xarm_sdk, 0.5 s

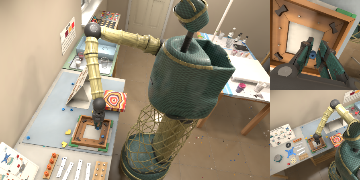R 550 85 901, -1 -1 -100, -96 26 0, 19. Base. Camera 626 905 2067, -25 -69 -68, -97 19 16
arm.set_servo_cartesian([550.4, 84.8, 901.1, 179.8, -0.6, -105.3])
arm.set_gripper_position(142)
base.move(0.0, 0.0, 0.0)

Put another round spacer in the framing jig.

arm.set_servo_cartesian([578.1, 158.8, 872.1, 180.0, -0.1, -105.3])
arm.set_gripper_position(0)
